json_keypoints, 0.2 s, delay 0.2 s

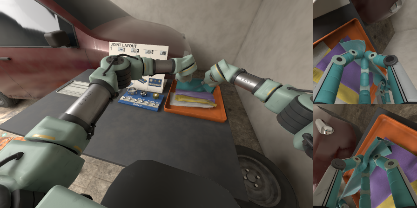R 800 -88 108, 76 4 -65, -65 -3 -76, 5, tips 0 -9 147, 9 7 147, -9 7 147. L 771 64 124, 76 4 -64, 64 4 76, 4, tips 0 8 147, 9 -6 148, -9 -6 147. Base. Head 18 42. Camera 107 26 484, 70 23 -67, 31 -95 0
{"right": {"points": [708.3, -92.6, 185.8, 807.8, -87.5, 117.7, 791.6, -88.3, 98.6], "thumb": [0.0, -8.9, 146.8], "index": [8.9, 7.0, 147.0], "middle": [-8.9, 7.1, 147.2]}, "left": {"points": [679.1, 58.5, 201.4, 778.5, 64.1, 133.3, 762.9, 63.2, 114.7], "thumb": [0.0, 8.0, 146.7], "index": [9.3, -6.4, 147.6], "middle": [-9.4, -6.0, 147.3]}, "base": [0.0, 0.0, 0.000], "head": [0.314, 0.732]}

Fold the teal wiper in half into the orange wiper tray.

{"right": {"points": [702.0, -92.3, 178.8, 797.0, -87.3, 105.0, 783.5, -88.0, 90.2], "thumb": [0.0, -4.8, 144.7], "index": [8.3, 5.2, 146.5], "middle": [-8.2, 4.6, 146.6]}, "left": {"points": [670.6, 57.0, 195.3, 765.2, 62.5, 121.0, 751.6, 61.8, 106.3], "thumb": [0.0, 4.4, 145.2], "index": [8.7, -4.5, 147.0], "middle": [-8.9, -4.6, 146.9]}}
